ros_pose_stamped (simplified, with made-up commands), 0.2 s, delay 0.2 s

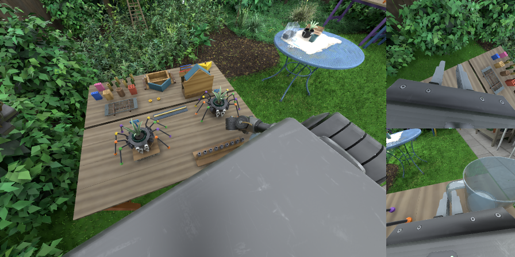R 321 -633 70, -22 -86 -47, -97 22 5, 7. L 618 384 449, 53 49 -69, 68 -73 0, 28. Base. Camera 110 -36 796, 46 -28 -84, -51 -86 0
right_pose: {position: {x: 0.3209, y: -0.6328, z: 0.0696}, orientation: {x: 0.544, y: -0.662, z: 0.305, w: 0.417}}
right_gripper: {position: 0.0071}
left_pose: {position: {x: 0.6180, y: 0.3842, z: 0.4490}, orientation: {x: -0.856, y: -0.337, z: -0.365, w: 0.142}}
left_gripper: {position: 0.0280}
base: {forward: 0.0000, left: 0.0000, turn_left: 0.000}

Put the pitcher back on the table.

right_pose: {position: {x: 0.3199, y: -0.6324, z: 0.0677}, orientation: {x: 0.545, y: -0.661, z: 0.303, w: 0.418}}
right_gripper: {position: 0.0052}
left_pose: {position: {x: 0.6178, y: 0.3846, z: 0.4489}, orientation: {x: -0.856, y: -0.337, z: -0.365, w: 0.142}}
base: {forward: -0.0001, left: 0.0000, turn_left: 0.000}
